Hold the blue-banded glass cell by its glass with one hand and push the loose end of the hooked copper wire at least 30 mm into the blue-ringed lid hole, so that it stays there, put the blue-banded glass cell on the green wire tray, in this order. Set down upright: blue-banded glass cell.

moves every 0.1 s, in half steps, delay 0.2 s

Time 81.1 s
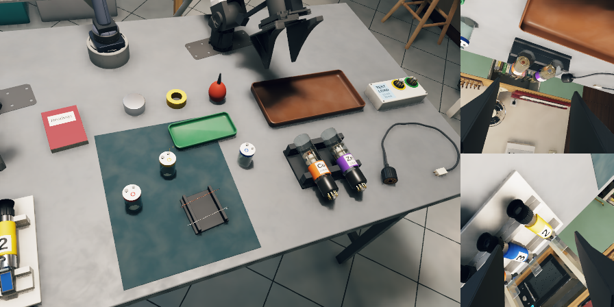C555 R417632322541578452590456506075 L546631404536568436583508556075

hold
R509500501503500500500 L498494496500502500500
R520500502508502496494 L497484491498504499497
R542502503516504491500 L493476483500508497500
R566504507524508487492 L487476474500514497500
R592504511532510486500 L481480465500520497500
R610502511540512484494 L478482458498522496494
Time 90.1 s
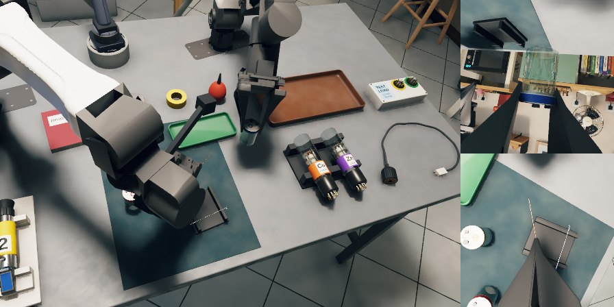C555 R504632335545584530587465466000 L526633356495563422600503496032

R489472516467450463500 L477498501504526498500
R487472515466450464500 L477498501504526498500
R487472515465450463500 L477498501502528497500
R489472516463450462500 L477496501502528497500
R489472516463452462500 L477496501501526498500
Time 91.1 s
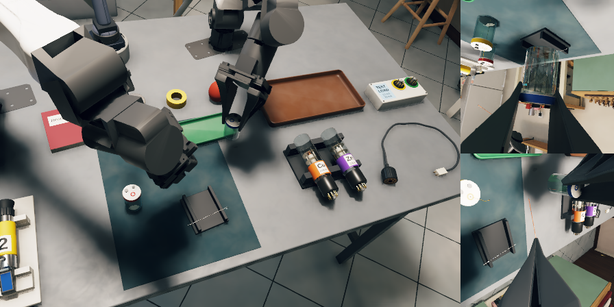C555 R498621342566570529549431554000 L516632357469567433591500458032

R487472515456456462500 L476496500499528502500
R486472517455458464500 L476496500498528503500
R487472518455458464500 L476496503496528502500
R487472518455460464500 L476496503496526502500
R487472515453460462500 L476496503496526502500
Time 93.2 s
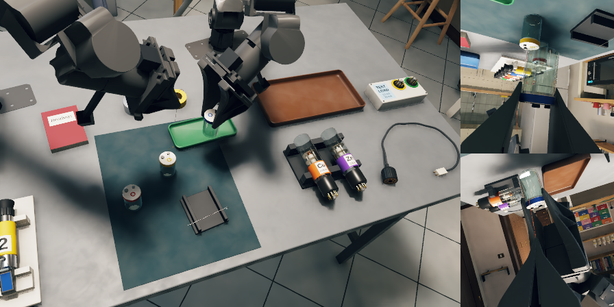C555 R495612352581547535460500592000 L506631358440563450564500423032

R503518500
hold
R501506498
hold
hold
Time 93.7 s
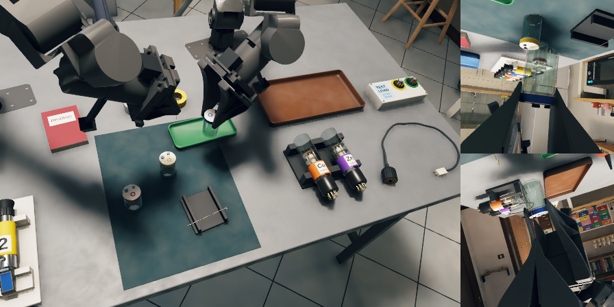C555 R495615352581547535460500592000 L506631358440563450564500423032

L501512496
L504526491
L506546485
L510560478
L512570476
L510570475497502500500
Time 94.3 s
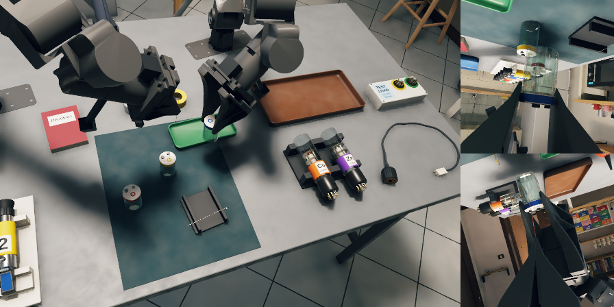C555 R495615352581547535460500592000 L507637356440563451564501423032

L508558481
L504544488
L502530494
L501522496
L500516497
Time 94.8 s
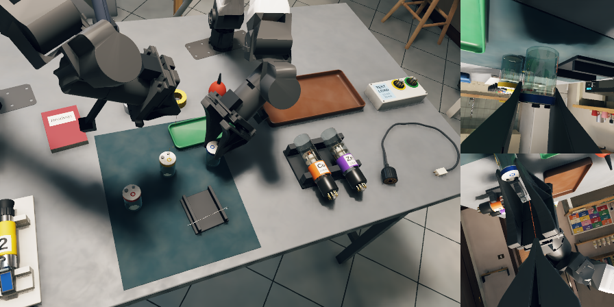C555 R495615352581547535460500592000 L509650352440563451564500423032

L498512496
hold
hold
hold
hold
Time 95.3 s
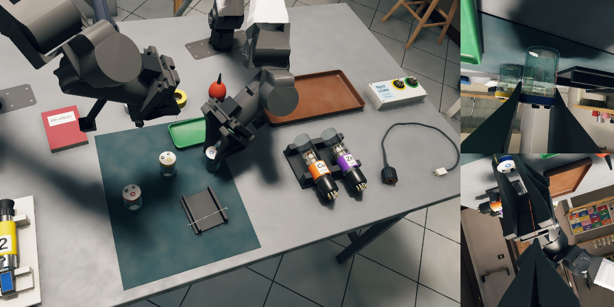C555 R495615352581547535460500592000 L509653352439562451563501422032

hold
L503504500500500497510
L503504500500500497503
L503504500498500499504
L503506500500500500500
L502510501
L500516503
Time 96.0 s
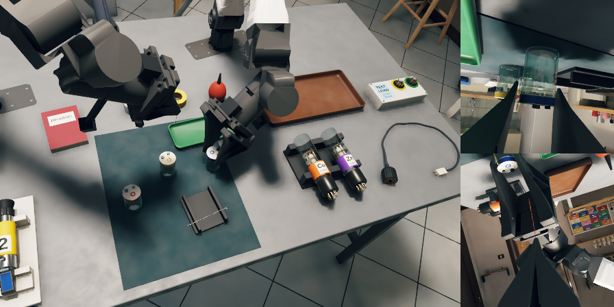C555 R495615352581547535460500592000 L509653352439562451563500422046

L500518503
L500516503
L502510501
hold
hold
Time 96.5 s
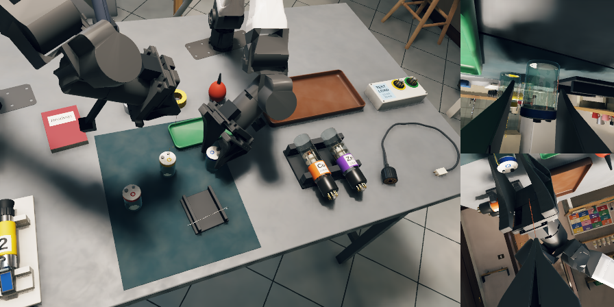C555 R495615352581547535460500592000 L509656353439562451563501423046

hold
L502502497503500502500
L503502495505500506495
hold
L500500500502502504495
hold
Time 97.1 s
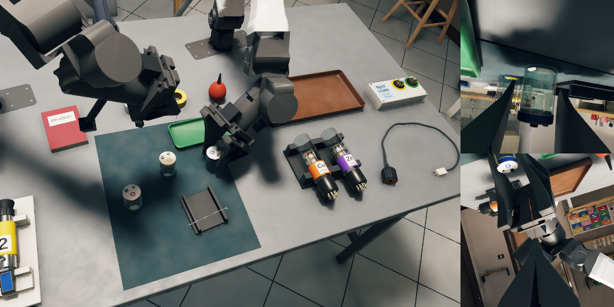C555 R495616352581547535460500592000 L510657352439562452564503423041

L499500502502500501495
hold
L500500500500500500495
hold
hold
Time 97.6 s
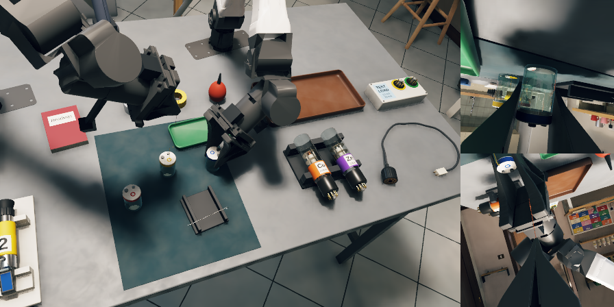C555 R495616352581547535460500592000 L510657352438562453563504423032

hold
R504500498 L500496500
R506498499 L500490500
R510494502 L500480500
R515490506 L497468500
R517488507 L495452504
R519488508500502497500 L493442510
R518490510498502496500 L487436515
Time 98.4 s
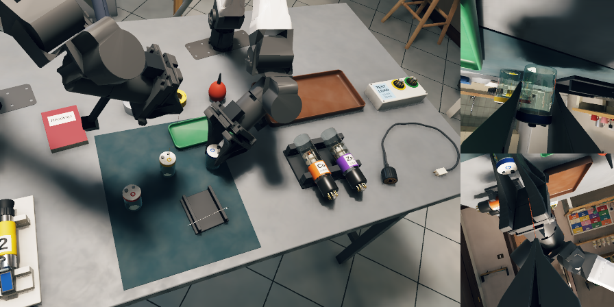C555 R496615353581547535460500592000 L509654353437562453563504422032

R516492509496502492500 L485434519
R515494506495500489500 L485436519
R514494508495500487500 L487444518
R514494508495502487500 L490458515
R513494506494502488500 L493472510
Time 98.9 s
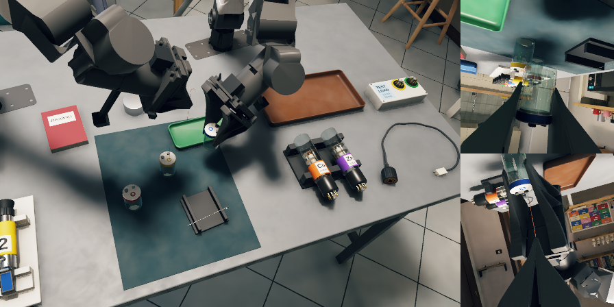C555 R500613355583544534461504592000 L507640356437562453563504422032

R509496504494502491500
R508496503497500493500 L499492502
L500496500
hold
hold
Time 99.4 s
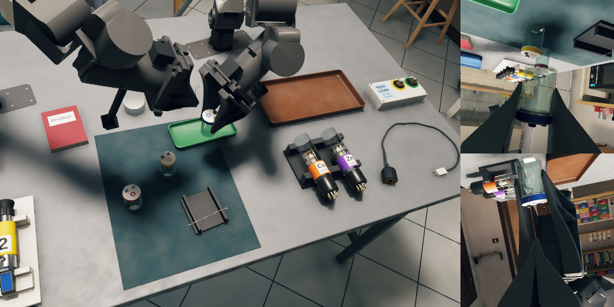C555 R502612357587538532461511592000 L505634358437562453563504422032

hold
R503494502502500497500
R505490503504500498500
R509488509505500496500
R516486511505498496500
R520490517
R522496518
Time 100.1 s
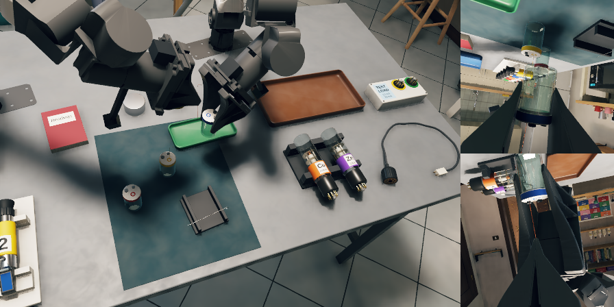C555 R503611357587536532462510592000 L505634358437562453563504422032

R517500514
R513504506
R508502503
R506502502
hold
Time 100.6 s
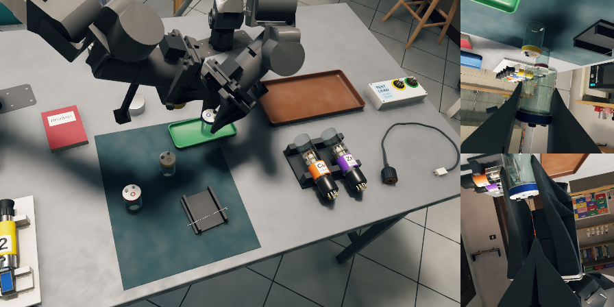C555 R507610360587535534461509592000 L505634358437562453563504422032

hold
hold
R504496498
R504494498
R502496497
R502504497502502501500
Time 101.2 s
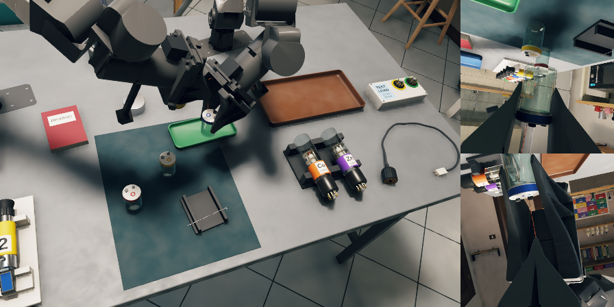C555 R508610360587535534461509591000 L505634358437562453563504422032

R501506498
R501506498
R501506498
hold
hold
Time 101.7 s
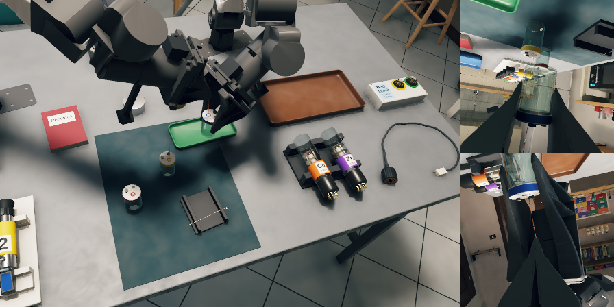C555 R508611360587535534461509592000 L505634358437562453563504422032

hold
hold
R502500497
R502502497
R501504498
R501506498
R503508500
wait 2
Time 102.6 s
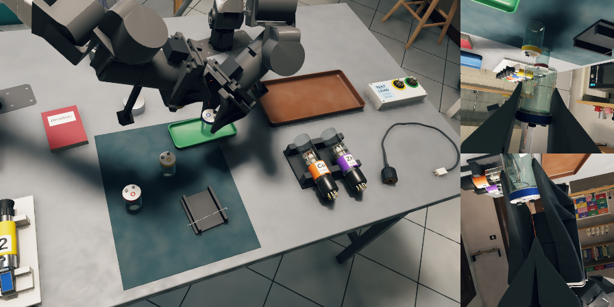C555 R508612360587535534461509592000 L505634358437562453563504422032

hold
R500500500494502501500
R499496502487504501500
R499492502482504502500
R499488502479504502500
R497490500483502503500
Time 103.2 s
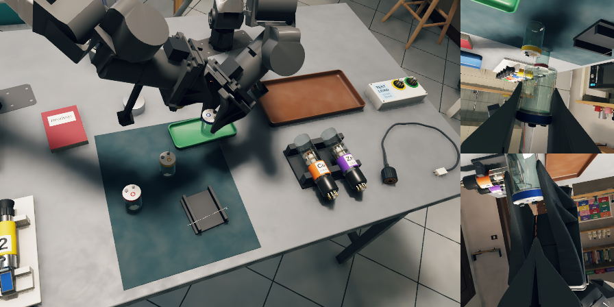C555 R508611360588537530462515591000 L505634358437562453563504422032

R497494498
R498498496
R498500496
R498500496
R497504498
hold
R498504499498500499500
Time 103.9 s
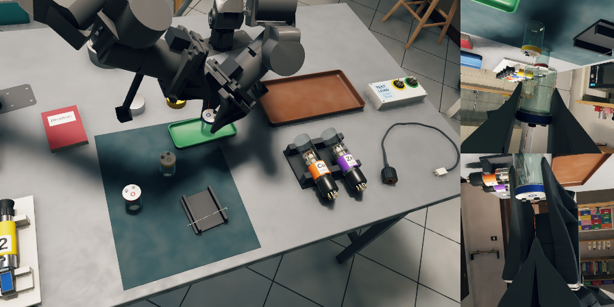C555 R508610360588540527463520591000 L505634358437562453563504422032

hold
hold
hold
R500494500
R501488498
hold
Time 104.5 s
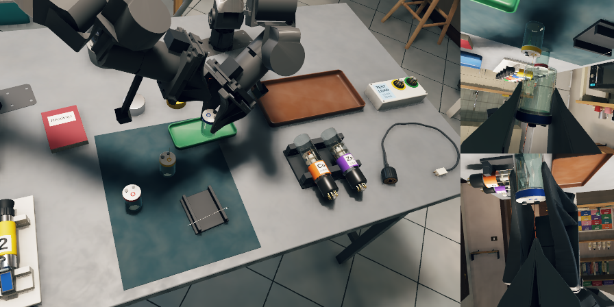C555 R507611360588540526463520591000 L505634358437562453563504422032

R502492497
R501498498
R501502498
R500506500
R500508500
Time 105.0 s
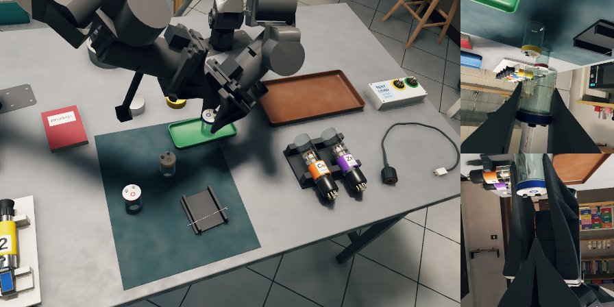C555 R508609359588540526463521591000 L505634358437562453563504422032

hold
hold
hold
R502504497
hold
R503504500499500502500
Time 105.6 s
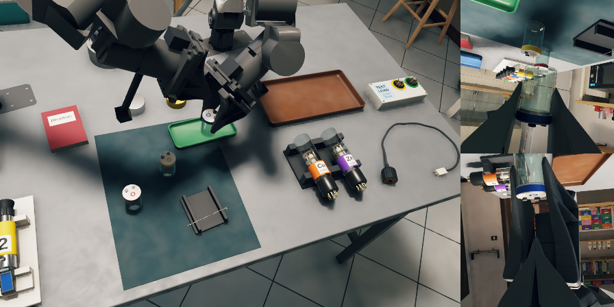C555 R507610360588540526463521591000 L505634358437562453563504422032

R503504500
R502504497
hold
hold
hold
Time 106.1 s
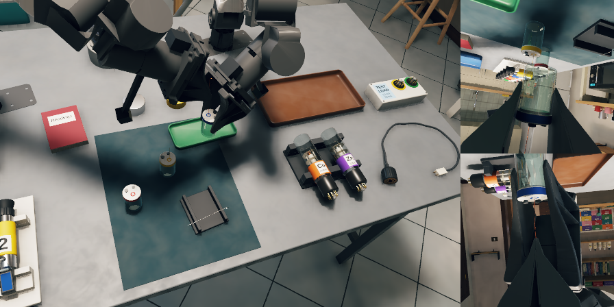C555 R508611360587541526463520591000 L505634358437562453563504422032

R501502498
hold
hold
R501504498
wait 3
R501504498
R501506498
R503508500
R503510500
R501510498
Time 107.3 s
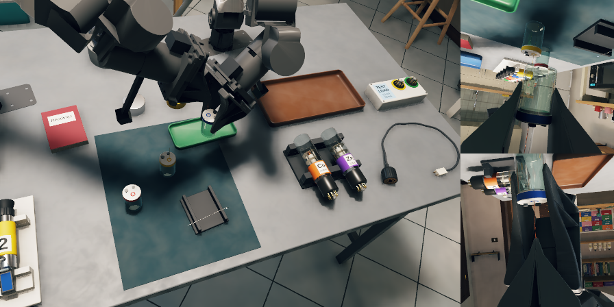C555 R508612360587541527463520591000 L505634358437562453563504422032

R501508498
hold
hold
R503504500
R503508500
R503510500
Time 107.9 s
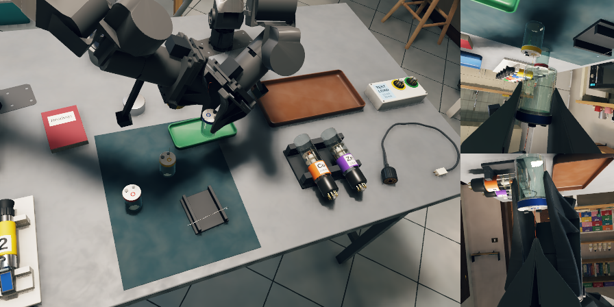C555 R508614360587541527463520591000 L505634358437562453563504422032

R503512500
R504512501
R504512501
R503512500
R503510500
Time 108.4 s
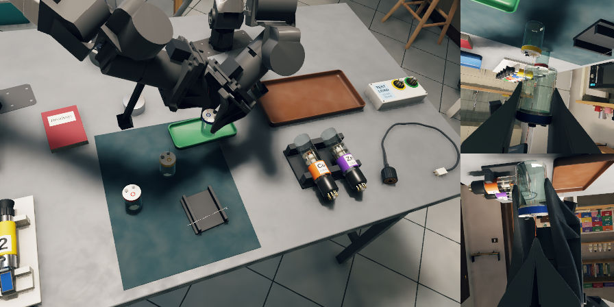C555 R508616360587541527463520591000 L505634358437562453563504422032

hold
hold
hold
R501504498
R501508498
R501512498
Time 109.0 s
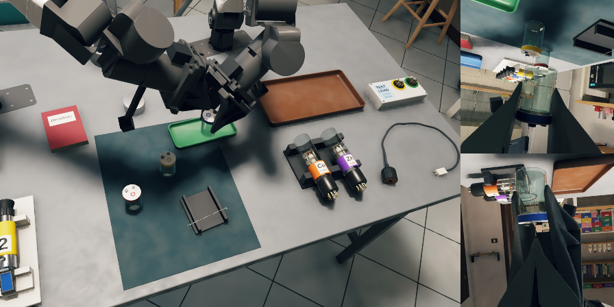C555 R508617360587541527463520591000 L505634358437562453563504422032

R501514498
R503512500
R500514500
hold
hold
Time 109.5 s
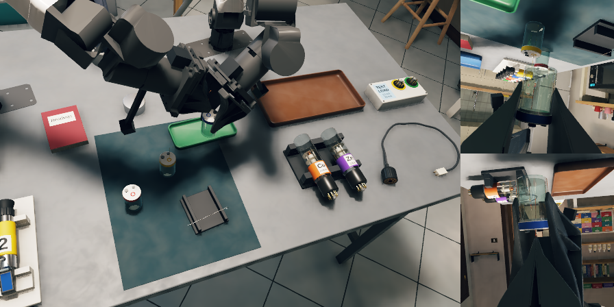C555 R509619361587540527463521590000 L505634358438562453563504422032

hold
R500506500
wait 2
R500508500
hold
R498508499
hold
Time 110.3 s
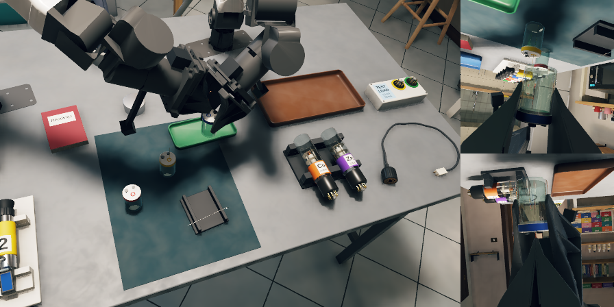C555 R509620361587540527463521590000 L505634358438562453563504422032

hold
hold
R501504498499502502514
hold
hold
hold
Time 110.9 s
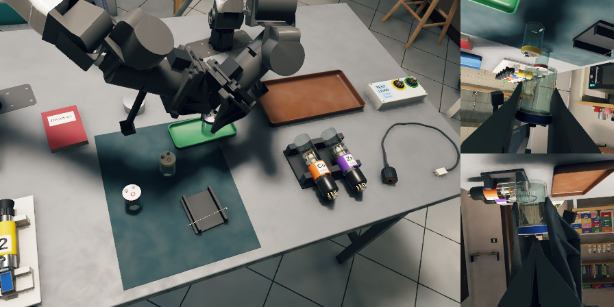C555 R509620361587541526463521590011 L505634358438562453563504422032

R498504499
hold
hold
hold
R495502497
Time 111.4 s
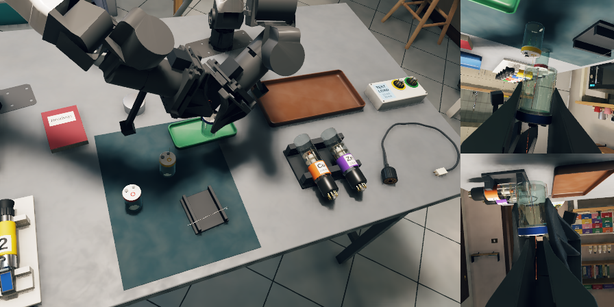C555 R508620361587541526463521590014 L505634358438562453563504422032

R489502495
R480502491
R468498487500500500512
R455490481
R443480477502500501514
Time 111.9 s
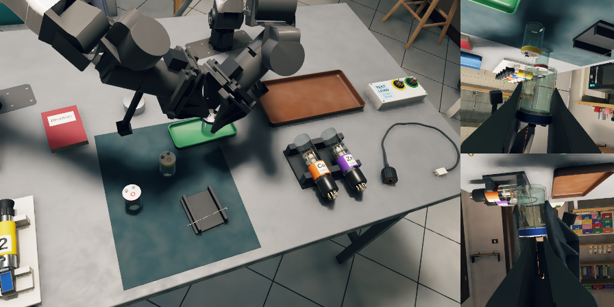C555 R506620359587541526464521591015 L505634358438562453563504422032

R429474472502502504500
R419474470503508507500 L497498500
R416484471505516513500 L494498508500504500500
R415496472508522520500 L490498518500506500500
R412502473510528524500 L480500535499512502500
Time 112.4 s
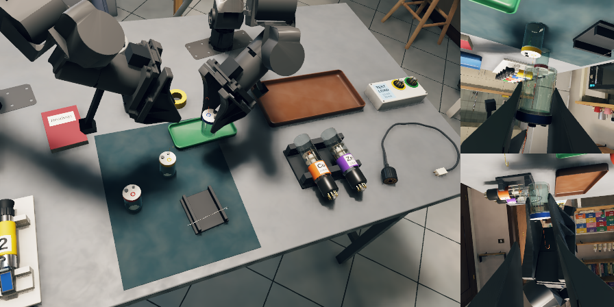C555 R489615352587544521468518593039 L505634358438562453563504422032

R412504473511530527500 L472504551499518502500
R412506473511532527500 L469512559499522502500
R413508471511534527500 L471522555499520502500
R415506472510534524500 L477536543499516502500
R418504474510530524500 L483546527
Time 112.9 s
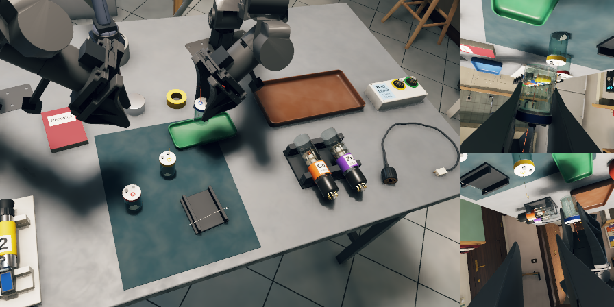C555 R471616347581559508486507599039 L500636368433562460554504416032

R433502480508524520500 L492550511499506502500
R453502487505518513500 L495546504
R474500492 L496536499
L497524498
L497512498
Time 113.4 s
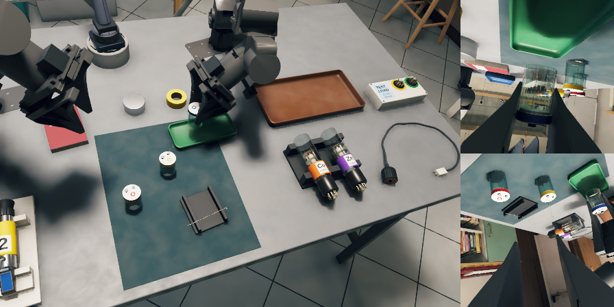C555 R456617342571570497504500600039 L498647373431563464549505413032

hold
hold
hold
L494504498
L491510496
L485516494
